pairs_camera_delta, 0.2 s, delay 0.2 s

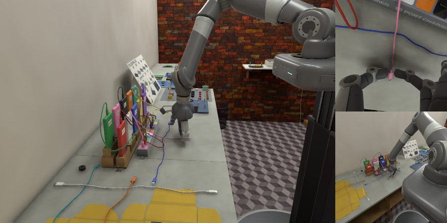R 68 116 1196, 0 91 40, -12 -40 91, 13, tips 0 -19 158, 30 125 157, 0 17 160, -30 125 157. Base. Camera 1338, -1 -94 -34

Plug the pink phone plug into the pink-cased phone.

position x=+1 y=+9 z=+5 rotation rx=+0.5 ry=+0.5 rz=+0.0 thumb thumb_x=+0 thumb_y=+0 thumb_z=+0 index index_x=+0 index_y=+1 index_z=+0 middle middle_x=+0 middle_y=+0 middle_z=+0 ring ring_x=+0 ring_y=+0 ring_z=+1
